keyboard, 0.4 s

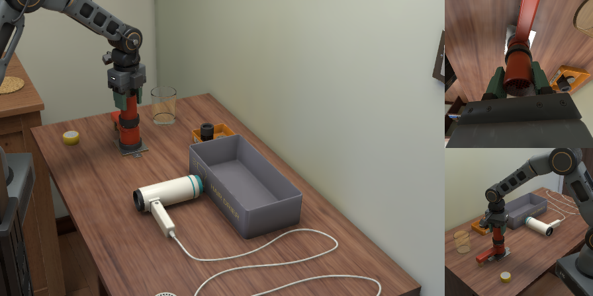R -243 771 1530, 0 100 0, 63 0 77, 46. Base. Camera 919, 1 51 86, 100 -3 0

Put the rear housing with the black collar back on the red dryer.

> f19 x6
